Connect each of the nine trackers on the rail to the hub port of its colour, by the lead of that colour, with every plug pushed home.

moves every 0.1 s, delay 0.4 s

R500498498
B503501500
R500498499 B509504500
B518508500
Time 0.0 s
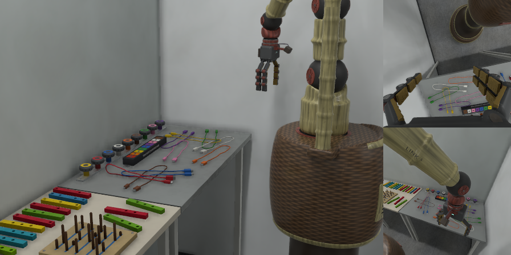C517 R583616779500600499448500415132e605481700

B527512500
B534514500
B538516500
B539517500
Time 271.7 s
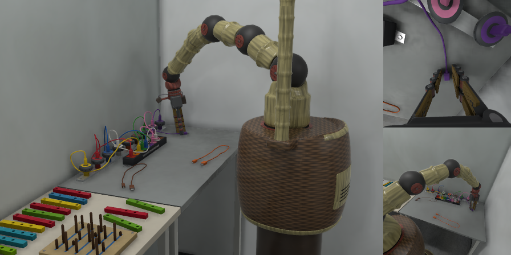C517 R489682850516599502488500599029e528553777

hold
hold
hold
hold
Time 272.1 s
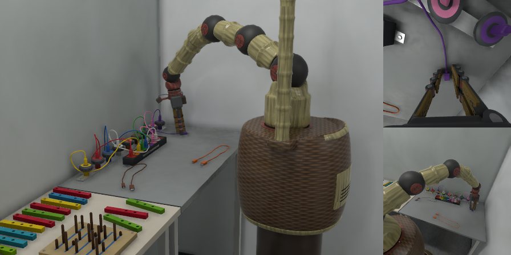C517 R489682850515599502488500599029e528553777

hold
hold
hold
hold
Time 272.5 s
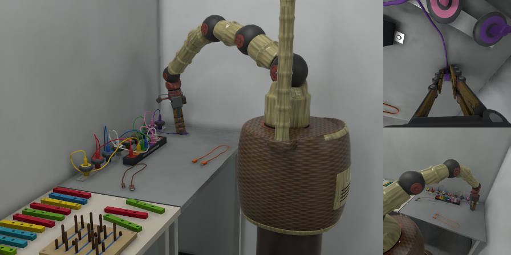C517 R489683850515599502488500599017e528553777

R501491497
R501479496
R500462494500501504500
R499452488499503509500
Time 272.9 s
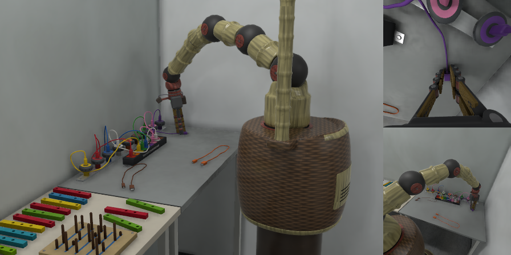C517 R489683850515599502488500599016e528553777

R498453478498505517500
R497462469498507523500
R496474464498508526500
R495481465498508526500
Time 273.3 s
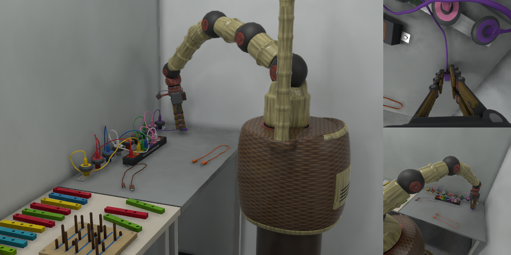C517 R489676849514599502488500599016e529546775

R494488467499507524500
R495492470500507521500
R496495472501506519500
R497497474501505517500
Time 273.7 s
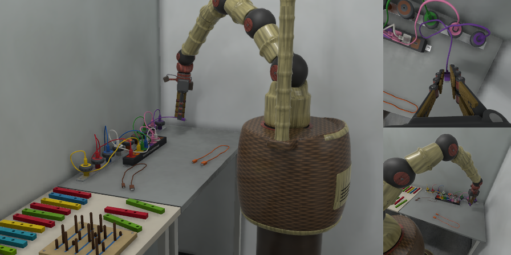C517 R488660838484599500497499600016e541523768

R497498475501505516500
R496498476502505516500
R496498476502505516500
R496499474502505517500e506509495
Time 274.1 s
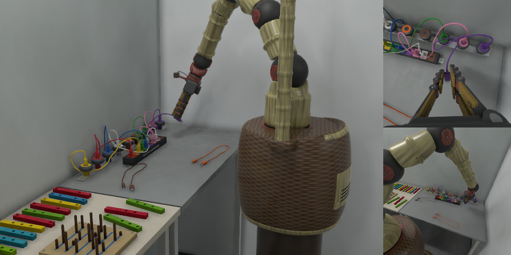C517 R486657825455589503507500600016e549514762

R495500471503505518500
R494501468504506520500
R493501465505507522500
R492502462506507523500
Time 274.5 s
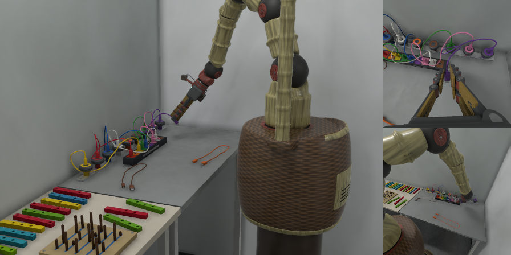C517 R484656815437577509514500599016e554515758

R491502460507507524500
R489504460507507524500
R484512461507506521500
R477520467506505516500
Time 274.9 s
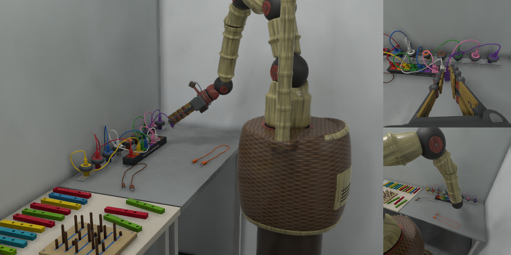C517 R482657803419556519523501597016e556521754

R468523484503503510500
R462521501
R468512509
R479503507500500500500
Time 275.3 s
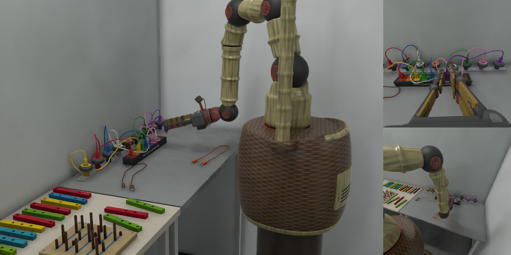C517 R478659789409529531532500595016e548538753

R489498503
R495498500
hold
hold
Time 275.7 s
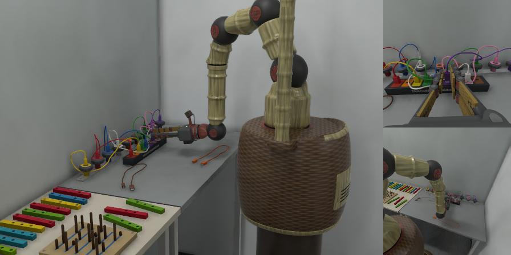C517 R463669785408517535536500593016e536553751

hold
hold
hold
R501498500
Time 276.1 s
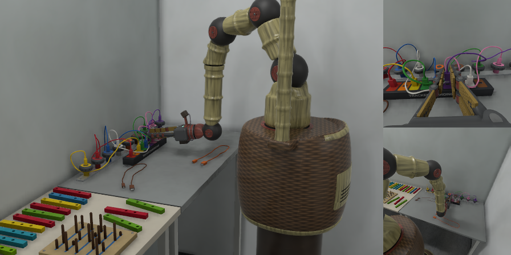C517 R460669786408517535536500593016e534553751

R501499501
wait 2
R500498499
hold
R501499499501500500500
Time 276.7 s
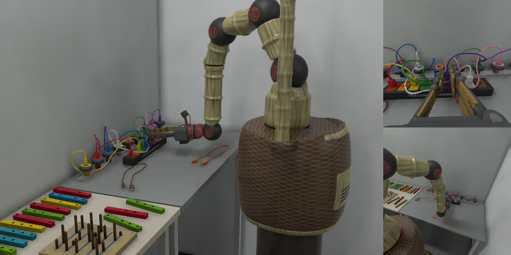C517 R460669786408517535536500593016e534554751

R501501498504500501500
R501503498
R501504499502500501500
R501503500
R501502499
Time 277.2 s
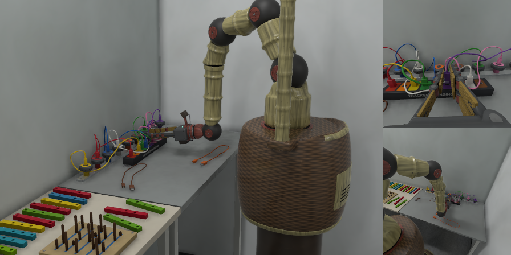C517 R460669786408517535536500593016e534554751

R501503499
R501505499
R501507499
R501510499
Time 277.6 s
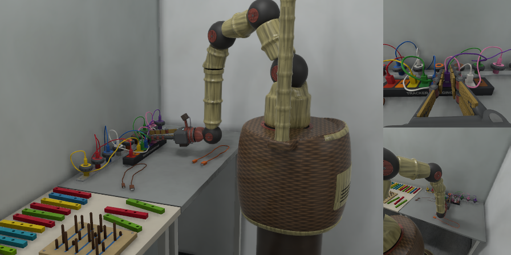C517 R460671786408514536536497593016e534557751

R502511498
R502512498
R502512498
hold
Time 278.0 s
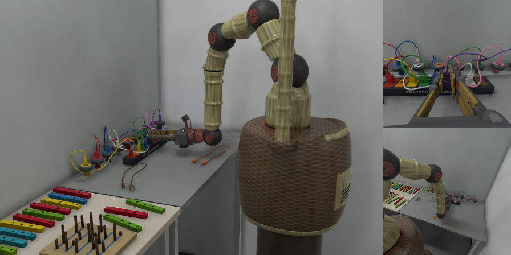C517 R460672786408513536536497593016e533559752

hold
R501504499
R500500499499501496510
R500499499499501497507
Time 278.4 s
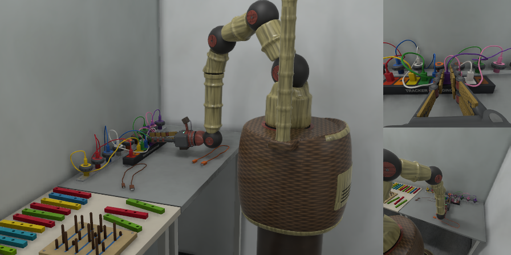C517 R460673786407511536536497593016e533562752

hold
R501499500
hold
hold
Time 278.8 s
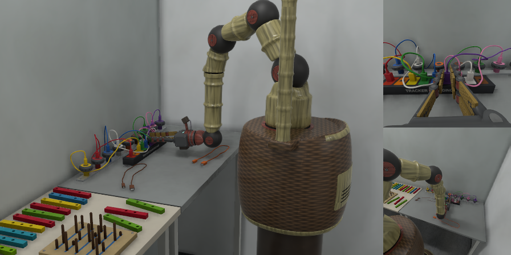C517 R460673786408512536536497593016e533561752

R503497498
R512495495
R524491490500500499500
R541483483498499496500
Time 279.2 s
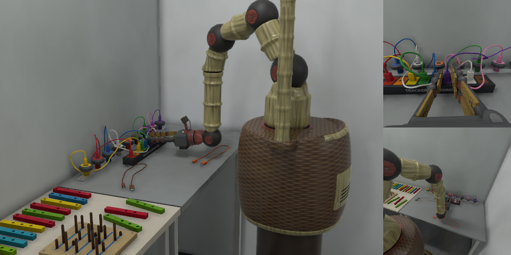C517 R460673786408514536536497593023e533560751

R550475477497497493500
R539469471496488488500
R520470467495477484500
R503475470497468483500
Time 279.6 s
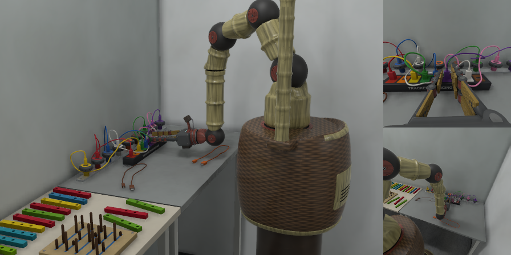C517 R465672784408515537536496593023e536557752

R494485474499464484500
R491491479501462486500
R491492482502462488500
R492493483503462489500
